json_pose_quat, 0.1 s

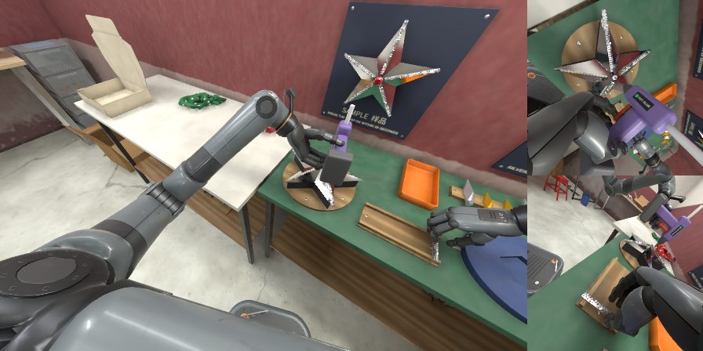R 421 -411 872, -1 0 -100, 31 95 0, 20, tips 17 28 124, 25 65 125, 6 64 124, -14 65 121. L 530 -87 1029, -16 -99 3, -7 4 100, 38, tips 17 -22 124, 27 -86 125, 6 -66 126, -14 -66 121. Base. Camera 127 18 1340, 65 15 -75, 23 -97 0
{"right": {"position": [0.421, -0.411, 0.872], "rotation": [0.003, -0.158, -0.987, -0.001], "gripper": 0.020, "thumb": [0.017, 0.028, 0.124], "index": [0.025, 0.065, 0.125], "middle": [0.006, 0.064, 0.124], "ring": [-0.014, 0.065, 0.121]}, "left": {"position": [0.530, -0.087, 1.029], "rotation": [0.716, 0.692, -0.082, -0.031], "gripper": 0.038, "thumb": [0.017, -0.022, 0.124], "index": [0.027, -0.086, 0.125], "middle": [0.006, -0.066, 0.126], "ring": [-0.014, -0.066, 0.121]}, "base": [0.000, 0.000, 0.000]}

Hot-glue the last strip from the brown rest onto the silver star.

{"right": {"position": [0.420, -0.412, 0.870], "index": [0.026, 0.064, 0.125], "middle": [0.006, 0.065, 0.124]}, "left": {"position": [0.529, -0.087, 1.030], "rotation": [0.717, 0.692, -0.082, -0.031], "gripper": 0.023, "thumb": [0.017, -0.037, 0.121], "index": [0.028, -0.079, 0.125], "middle": [0.006, -0.054, 0.121]}}
